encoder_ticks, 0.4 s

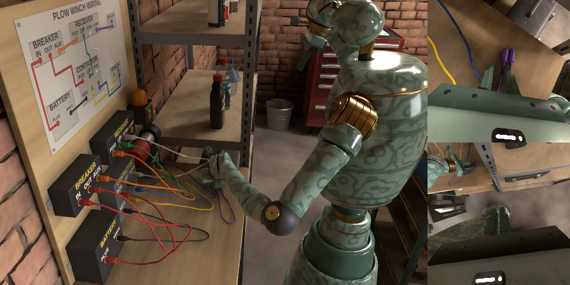R joints 131 36 -67 136 -98 118 -133, 264 -105 418, 32 12 -94, 35 -94 0, 6. L joints 30 41 -41 103 74 -64 2, 497 160 17, 40 -51 -76, -79 -62 0, 23. Torso joints 355. Base. Camera 64 1118 794, 35 -79 -50, -92 -40 0
3539,2459,1291,3590,929,3388,533,6,2388,2517,1580,3222,2886,1318,2069,23,355,0,0,2048

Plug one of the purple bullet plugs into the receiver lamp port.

3539,2459,1291,3590,929,3388,533,8,2380,2516,1577,3241,2869,1315,2090,38,355,0,0,2048
